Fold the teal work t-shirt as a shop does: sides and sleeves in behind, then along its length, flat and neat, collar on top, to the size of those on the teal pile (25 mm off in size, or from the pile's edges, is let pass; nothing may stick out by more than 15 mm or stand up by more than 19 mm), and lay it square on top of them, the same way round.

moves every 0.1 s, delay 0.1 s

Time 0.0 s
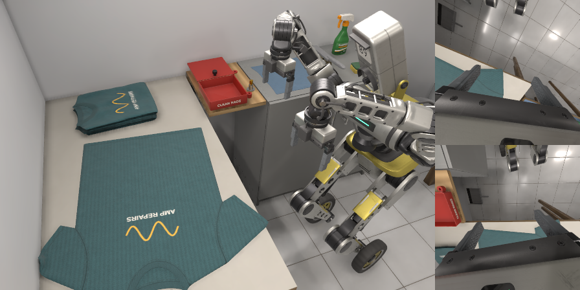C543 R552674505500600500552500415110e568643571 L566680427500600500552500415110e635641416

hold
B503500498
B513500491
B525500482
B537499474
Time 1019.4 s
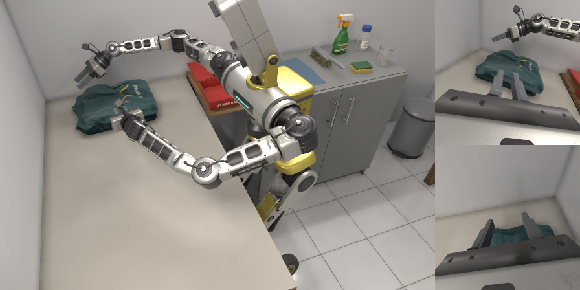C543 R350706565428557461458508590059e461670593 L406698511449521584585500552018e493692423

R501520516508507488500e491501494
R501516517507507490500
R501512516507507492500
R501510514506507493500
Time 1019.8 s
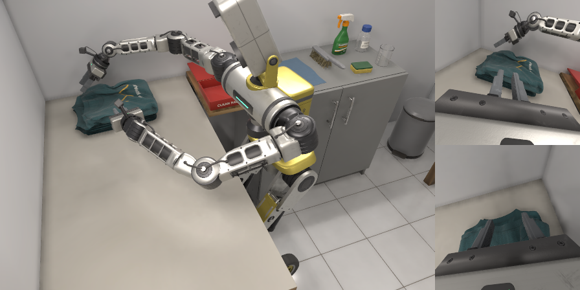C543 R350714573435572476468504595059e458670590 L406698511449521584585500552018e493693423

R500507511505506495500
R500505508503504497500
R501503506502502498500
R501501503501501499500
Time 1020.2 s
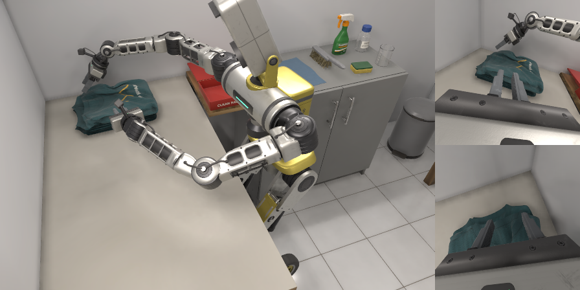C543 R350716577438576484475500597059e457670589 L406698511449521584585500552018e493693423

hold
hold
R500505499500500500540
R501511498
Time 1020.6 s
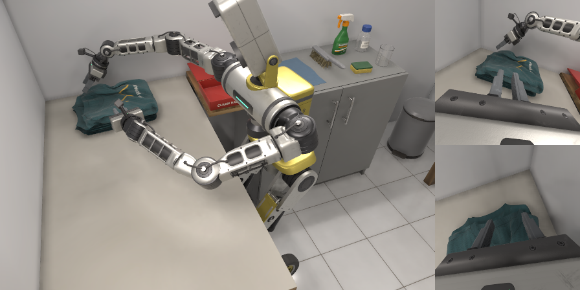C543 R350717577438577484475500597071e457670589 L406698511449521584585500552018e493693423

R501517498
R501520498
R500521498
R500519498
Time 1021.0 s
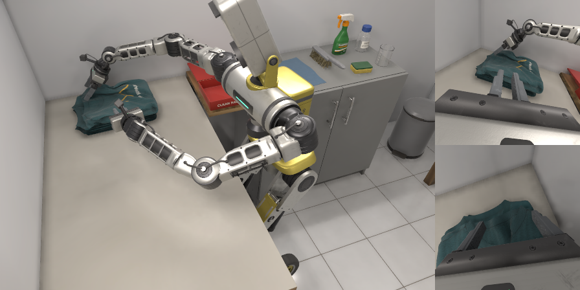C543 R351725576438577484475500597099e456672589 L406698511449521584585500552018e493693423

R500515499
R500510500
R499506500
R500504500
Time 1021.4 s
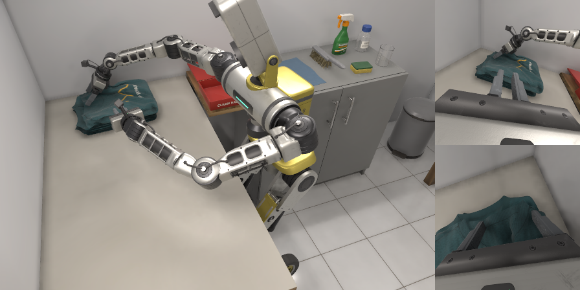C543 R351730575438577484475500597099e455673588 L406698511449521584585500552018e493693423

R500502500
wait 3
R500501500
R499502500
R497502498
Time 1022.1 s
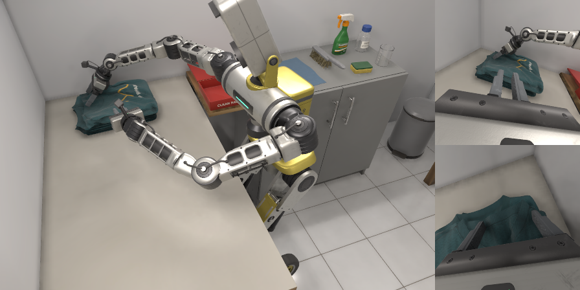C543 R351731576438577484475500597099e455674588 L406698511449521584585500552018e493693423

R495501496500499500500
R493501494500498500500
R492501494500497500500
R492501494
